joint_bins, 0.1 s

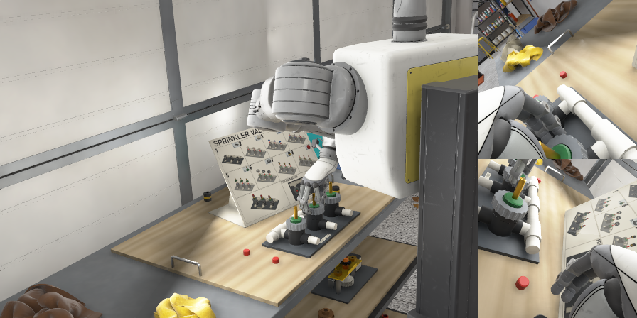R joints 59 50 -71 55 124 -62 -86, 691 -347 75, 0 0 -100, 8 100 0, 63, tips 12 12 134, 25 90 135, 7 91 136, -11 44 71. L joints 80 -5 -95 69 91 -104 -165, 513 -110 91, 0 0 -100, 24 -97 0, 52, tips 13 -16 134, 26 -84 135, 7 -85 135, -11 -46 60. Torso joints 839. Base. Camera -700 833 741, 83 -47 -30, -52 -85 -7

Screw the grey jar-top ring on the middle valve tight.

128 128 128 128 128 128 128 153 128 128 128 128 128 128 128 128 128 128 128 128 128 128 129 128 129 128 129 132 128 128 128 128 128 128 128 127 127 128 128 128 128 128 128 128
